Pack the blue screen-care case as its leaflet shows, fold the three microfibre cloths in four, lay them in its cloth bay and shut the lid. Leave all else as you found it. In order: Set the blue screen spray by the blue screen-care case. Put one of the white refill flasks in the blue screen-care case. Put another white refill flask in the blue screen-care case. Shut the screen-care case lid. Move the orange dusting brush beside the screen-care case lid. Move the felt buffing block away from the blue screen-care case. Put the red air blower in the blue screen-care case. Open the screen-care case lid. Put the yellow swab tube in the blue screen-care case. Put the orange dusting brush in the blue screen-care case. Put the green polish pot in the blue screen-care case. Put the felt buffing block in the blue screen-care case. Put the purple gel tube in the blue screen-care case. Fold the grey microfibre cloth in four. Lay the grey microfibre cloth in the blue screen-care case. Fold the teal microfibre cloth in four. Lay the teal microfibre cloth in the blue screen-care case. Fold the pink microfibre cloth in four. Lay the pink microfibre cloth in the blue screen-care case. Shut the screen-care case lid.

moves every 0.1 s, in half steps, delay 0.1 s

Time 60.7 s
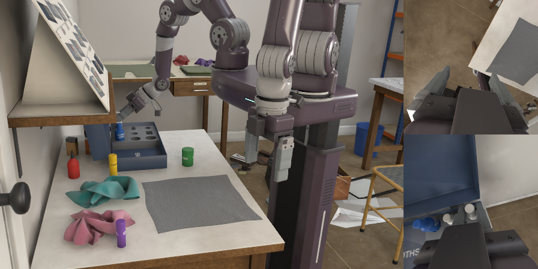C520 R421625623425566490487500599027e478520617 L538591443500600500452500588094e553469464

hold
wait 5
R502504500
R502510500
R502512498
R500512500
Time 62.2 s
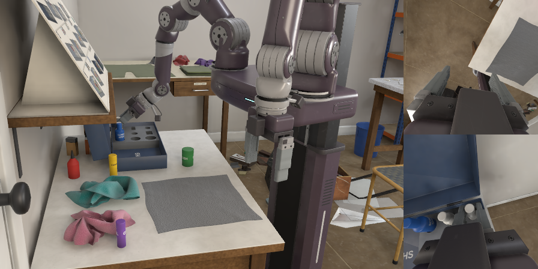C520 R421630623425566490487500599027e477525618 L538591443500600500452500588094e553469464

hold
hold
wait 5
R502500498500500500510
R502500498500500500507
hold
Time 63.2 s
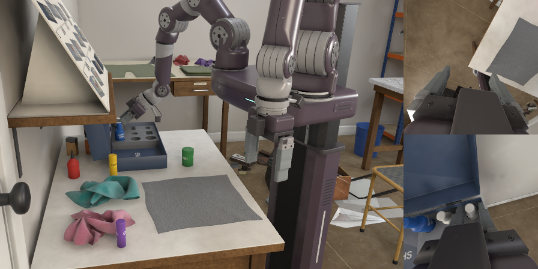C520 R421631623425566490487500599037e477526618 L538591443500600500452500588094e553469464

hold
R502498500
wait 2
R502476500
R504452500
R504442498
R504442496500498498507e517448485
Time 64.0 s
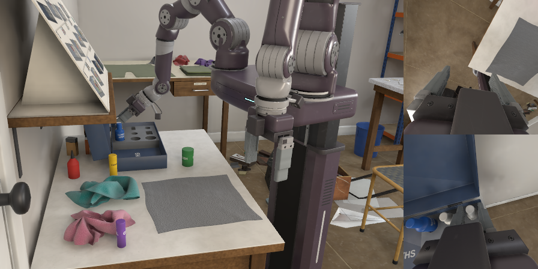C520 R421626624425566491487500599034e478521618 L538591443500600500452500588094e553469464

R504440494500494494500e515440485 Le500500502
R506440492503488488515
R507438488505484480500
R507436484505480476510
R507434482505478474500
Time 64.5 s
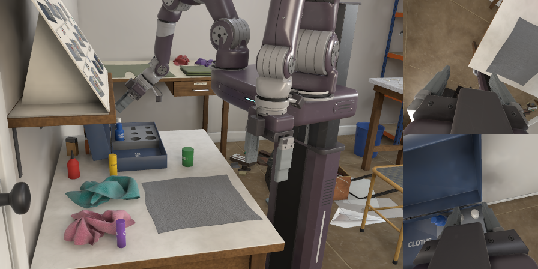C520 R422611622432572487480499598050e481504614 L538591443500600500452500588094e553469464

R507440482505480476500
R504462490503488484500
R502484496
hold
R502500500
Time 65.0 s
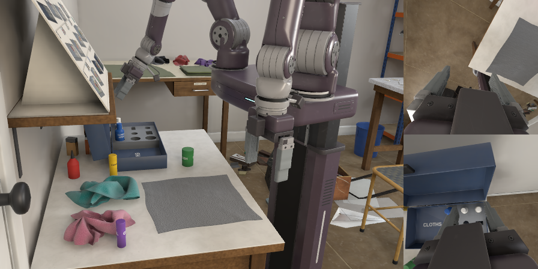C520 R423599619446582482468500595060e480490610 L538591443500600500452500588094e553469464

hold
hold
B499501495
B495503482
B489505464
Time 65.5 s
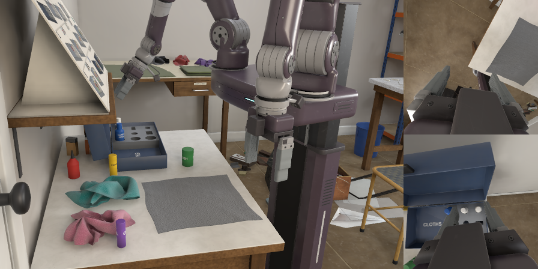C520 R424600620446582482468500595060e480490611 L538591443500600500452500588094e553469464

B484508449
B482509440
B482510438
B484509445
B488507458
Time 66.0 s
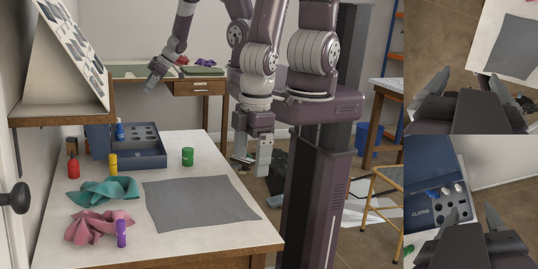C520 R449599643444582492486500599060e503490624 L530590449500600500469500595094e548469467

B493503475
hold
hold
hold
hold
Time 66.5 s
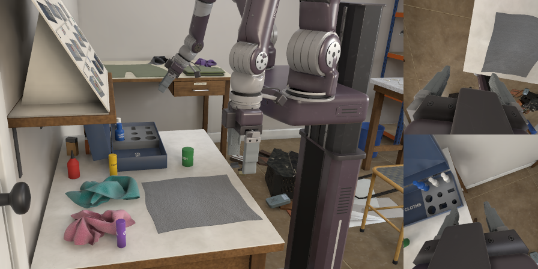C520 R462599652443582497494500600060e514490629 L526591452500600500477500597094e545469468

hold
hold
hold
hold
hold
hold
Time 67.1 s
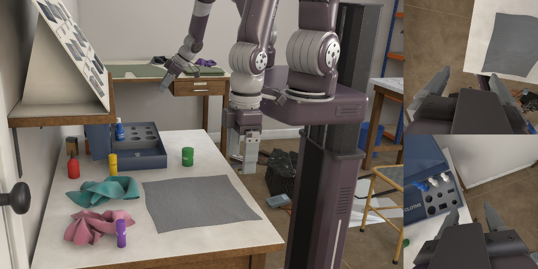C520 R461600652443582497494500600060e514490629 L526591452500600500477500597094e545469468

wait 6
R496496501504500499500
R481490508514496497500
R458482515527494494500
R438470516541490489500e462482459 Le500500502
R425456504549488483500e457474444
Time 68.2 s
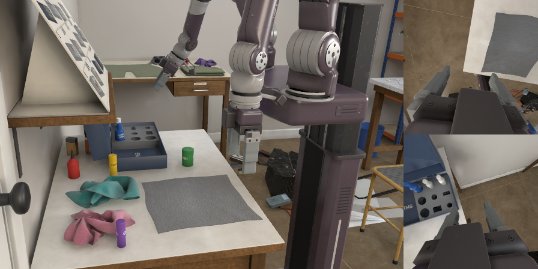C520 R455597654446584506491487599060e512489626 L526591452500600500477500597094e545469468

R419444485552486476500e455472426
R420432454547486471500e456468413 Le500500502
R428436424531494475500e465474416
R439454399504506483500e471486426
R446468387488514490500e474494440
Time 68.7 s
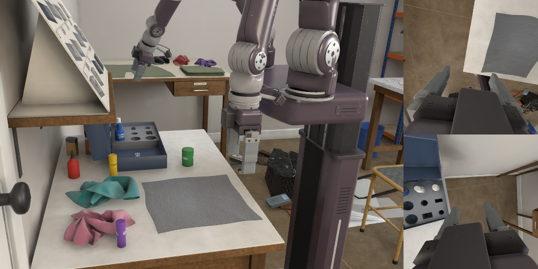C520 R435583644463587533475456587060e500482607 L526591451500600500477500597094e546469469

R452478369474512492500e474492448
R459482353468508493500e479494451
R468482345463504492500
R478482347463500492500
R484480362466496493500
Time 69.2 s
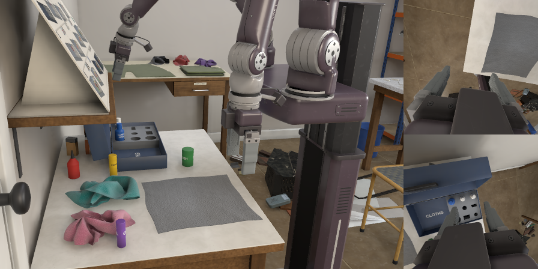C520 R423577603473596510480484597060e494480590 L526591451500600500477500597094e546469469

R491482387470496496500
R495486423479496497500
R498492462487498499500
R500496490
hold
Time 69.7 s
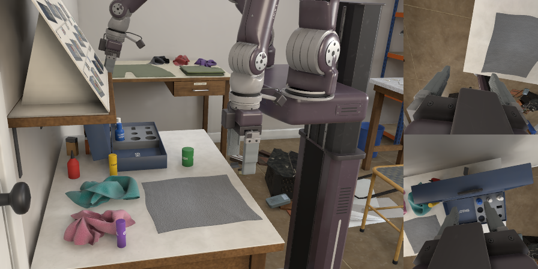C520 R422574585476597495476499597060e493480585 L526591451500600500477500597094e546469469

hold
R502500502
hold
hold
R502500502
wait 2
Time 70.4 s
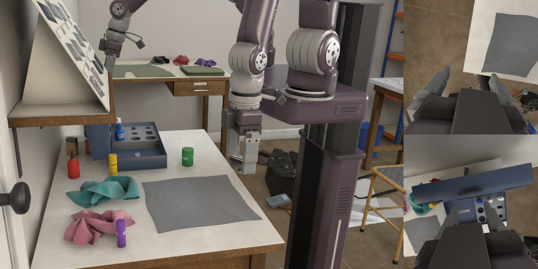C520 R422574585476597494477500597060e493480585 L526591451500600500477500597094e546469469

R502498502
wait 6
R491506498500500500516
R479514497500500500530
R474518495
R474518495
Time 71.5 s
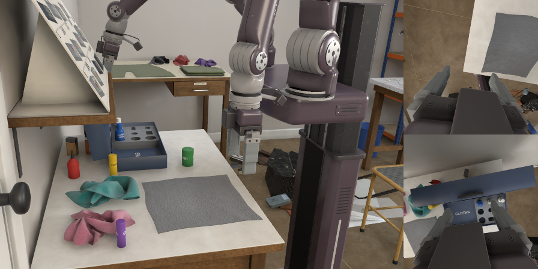C520 R419577585476597494477500597090e491482585 L526591451500600500477500597094e546469469

R481520496
R485520497
R489518498
R491520498498500500497
R496518499
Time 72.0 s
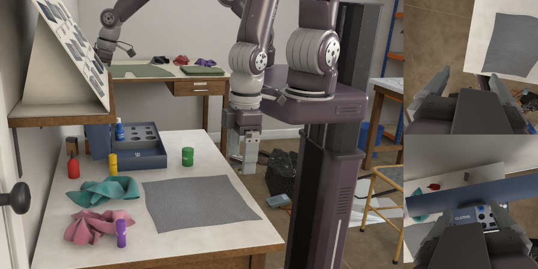C520 R414582584476597494477500597089e486488585 L526591451500600500477500597094e546469469

R500516500
R502508502500500502500
hold
R502498500
hold
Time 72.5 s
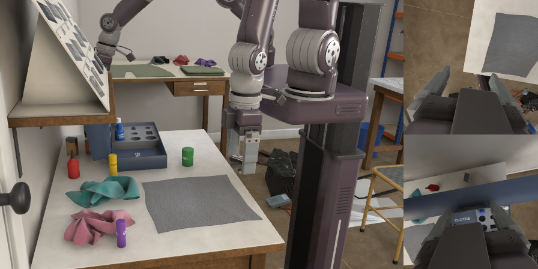C520 R413585583476597494477500597087e485490585 L526591451500600500477500597094e546469469

R502498500500500500495
hold
R502498502500500500495
hold
R502498500500500500495
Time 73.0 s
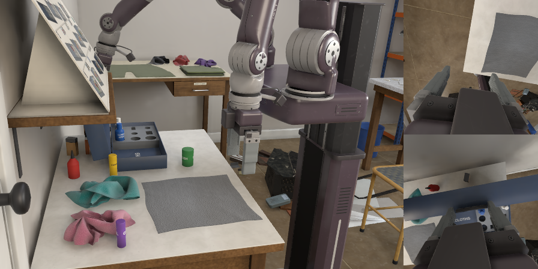C520 R413585583476597494477500597077e485490585 L526591451500600500477500597094e546469469

R502498500
R502498500500500500495
hold
R502498500500500500495
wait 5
R502496500
hold
hold
hold
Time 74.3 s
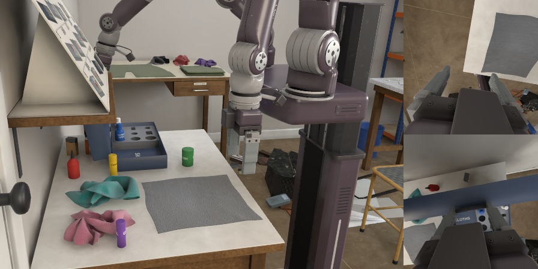C520 R413585583476597494477500597070e485490585 L526591451500600500477500597094e546469469

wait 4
R511494502
R522494505498500502500
R532492507499500504500
R537492508
R541494509500500502500
R543496511498502502500
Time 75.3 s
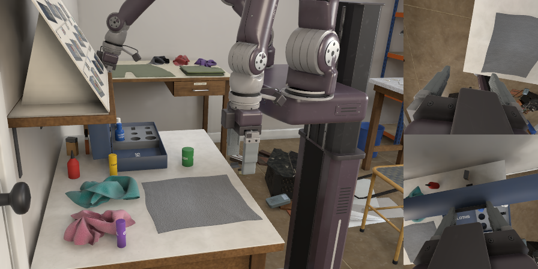C520 R418584585473596493476500597070e489486586 L526591451500600500477500597094e546469469

R545498510498500502500
R548500512500500502500
R548502512499502504500
R548504512
R550508511500500502500
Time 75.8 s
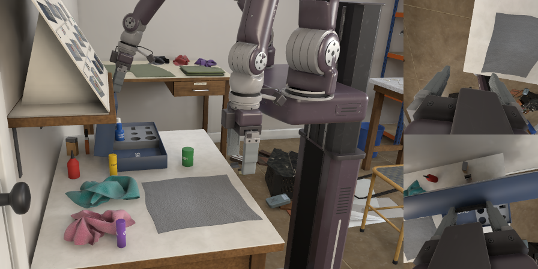C520 R430585587469595492476500597070e496480587 L526591451500600500477500597094e546469469

R550510513501500504500
R548512512499500504500
R546514512499502504500
R543516511
R541518511500502502500
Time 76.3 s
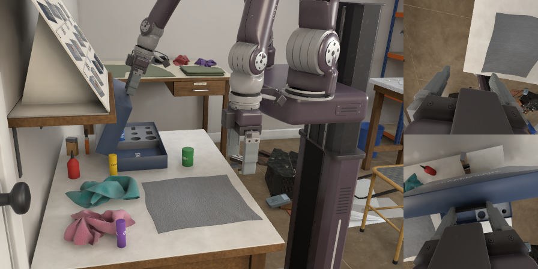C520 R441588590465593491476500597070e504479589 L526591451500600500477500597094e546469469

R537518510500500502500
R533518509501500504500
R528516508
R524514507500502502500
R513508505
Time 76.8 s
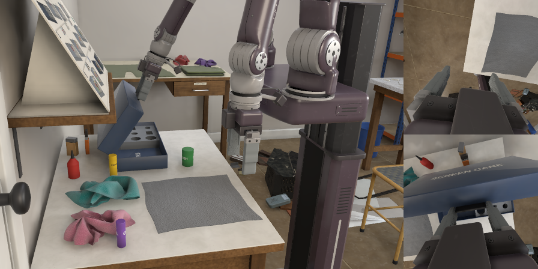C520 R450593592462592490476500597070e512483590 L526591451500600500477500597094e545469468

hold
hold
hold
hold
hold
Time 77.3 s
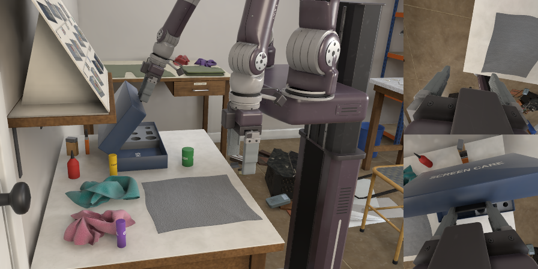C520 R451594592462592490476500597070e514485590 L526591451500600500477500597094e546469468

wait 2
R509504502
R513508505
R517512504
R520516506
R524520507
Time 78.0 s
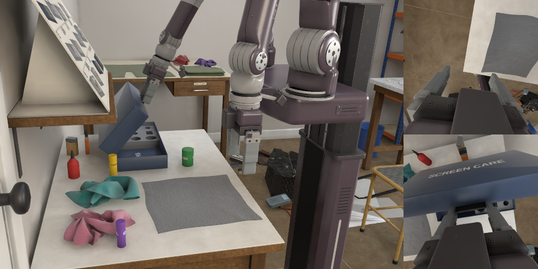C520 R454596593462592491476500597070e516487590 L526591451500600500477500597094e545469468

R522520505
R522522507502500498500e503510503 Le500500502
R524524507e499510504
R524528507e499512504
R524530507 Le500498498
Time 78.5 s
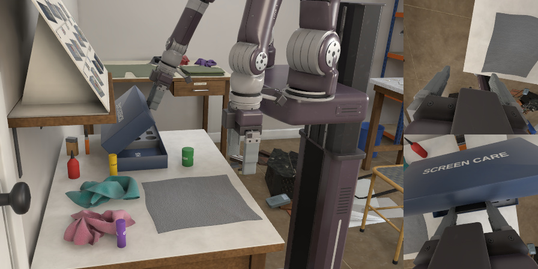C520 R460602594462592490476501597070e518490591 L526591451500600500477500597094e546469469

R522530505
R520530506502502498500
R520532506e495520503
R520534506e485514507
R517534504e481514508
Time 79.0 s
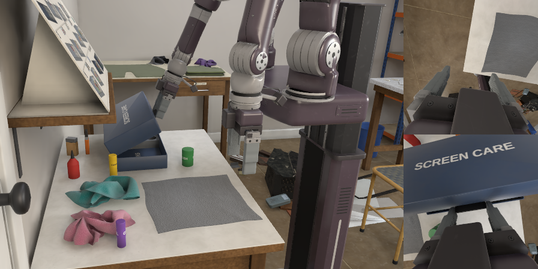C520 R465610596462592490476501597070e519496591 L526591451500600500477500597094e546469469

R515534505e479514509
R515532503502500498500e479516509
R513530503e481518506
R511530502e483520506 Le495498497
R509528502502500498500e481518506
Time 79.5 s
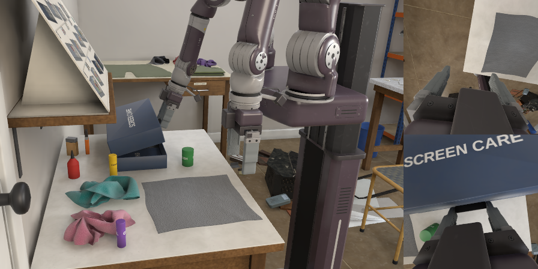C520 R468620597463592491476500597070e515501594 L526591451500600500477500597094e546469469

R509526502e481516506
R506526501e487518505 Le502502500
R506522501e488516503
R504516501
R504508499
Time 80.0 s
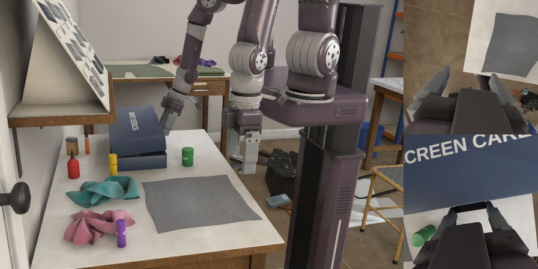C520 R469626597463593491476500597070e511506595 L526591451500600500477500597094e546469469

R502502500
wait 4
R502498500
hold
hold
R502498500500500500516
hold
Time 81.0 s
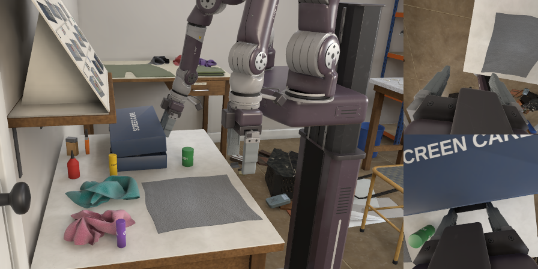C520 R469627597464593491476500597070e510507595 L526591451500600500477500597094e546469469

hold
hold
hold
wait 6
R504470501500500498497
R506444501501500496496
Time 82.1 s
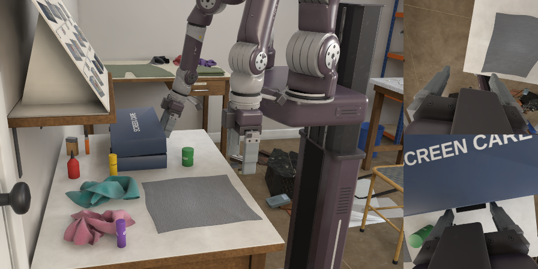C520 R469627597464593491476500597086e510507595 L526591451500600500477500597094e546469469

R506430501501500496500
R502434500501500494496
R489440498501500494500
R472450494501500494495
R450460487501500496500
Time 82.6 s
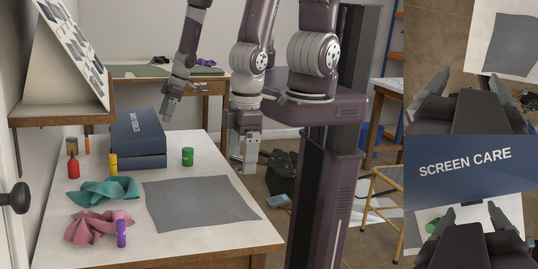C520 R469612597468594492477500597078e510492595 L526591451500600500477500597094e546469469

R430470481501500496495
R421476479501500496500
R422480481501500496495
R429482485
R442488488500500500497
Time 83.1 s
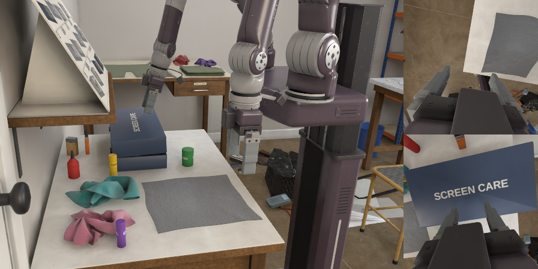C520 R453604592473596493477500597063e493484592 L526591451500600500477500597094e546469469

R448490489500500500500
R446494487500500500497
R433502484
R422510482
R416516482500500500500
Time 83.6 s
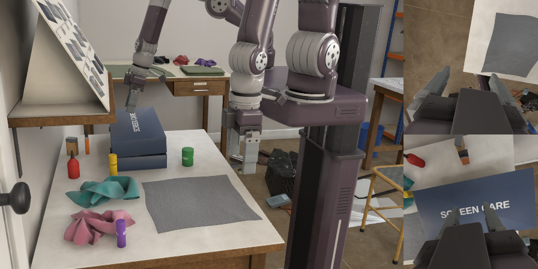C520 R438604588474596493477501597057e484486589 L526591451500600500477500597094e546469469

R413520478500500500496
R413520478
R413522478500500500497
R413522478
R420520481
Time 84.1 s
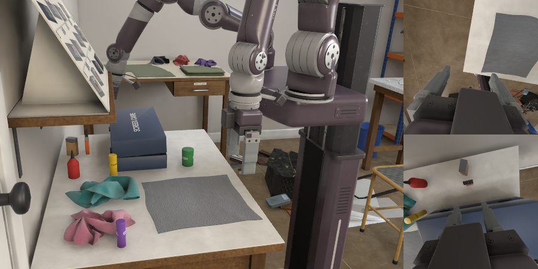C520 R416610583477597494477500597050e475502585 L526591451500600500477500597094e546469469

R450510487
hold
hold
hold
hold
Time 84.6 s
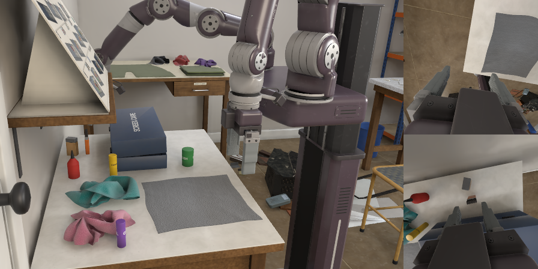C520 R405614580476597494477500597050e471512584 L526591451500600500477500597094e546469469

hold
R500500500
R500500500
R500498500
hold
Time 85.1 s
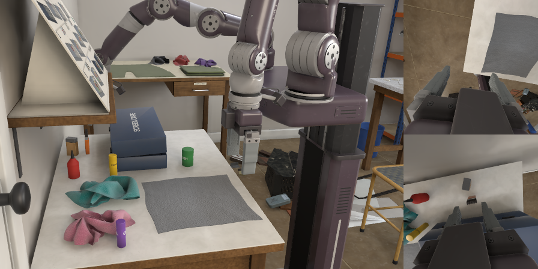C520 R404614580476597494477500597050e471512584 L526591451500600500477500597094e546469469

hold
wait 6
R498518500
R496538501
R496548501
R494546499500500500497
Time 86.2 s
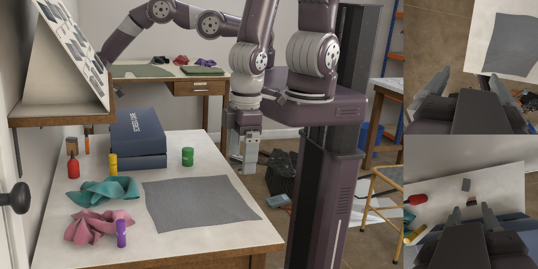C520 R404618580476597494477500597050e470516584 L526591451500600500477500597094e546469469

R496542499
R498536500
R500530500
R500526500
R498524498
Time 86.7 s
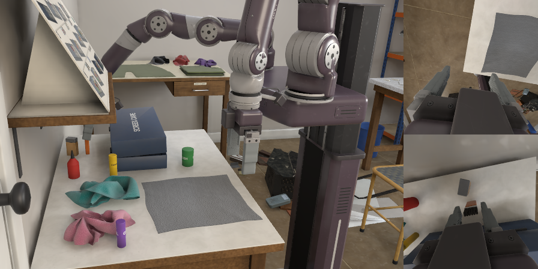C520 R402629580477597494477500597047e468527584 L526591451500600500477500597094e546469469

R500524500
R500514500
hold
hold
hold
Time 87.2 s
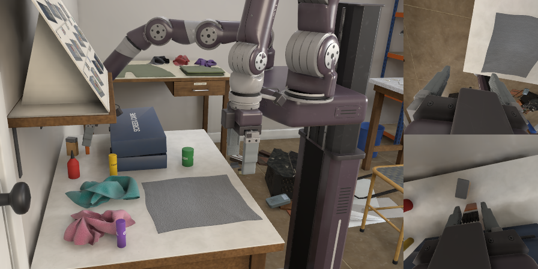C520 R402634580476597494477500597047e468532583 L526591451500600500477500597094e546469469

hold
hold
R502496500
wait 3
R502498502500500500496
hold
